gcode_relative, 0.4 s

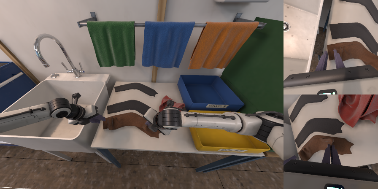R 422 -39 849, 40 23 -89, -49 -76 -42, 5. L 454 254 830, 32 -22 -92, 26 -91 31, 26. Base. Head 0 45. Camera 151 0 1360, 71 0 -71, 0 -100 0

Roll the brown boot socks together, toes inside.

T1 G91 G1 X0.0 Y0.0 Z0.0 A0.0 B0.0 C0.0 S6.9
T2 G91 G1 X7.1 Y-13.5 Z-16.4 A3.8 B5.0 C-1.0 S26.2
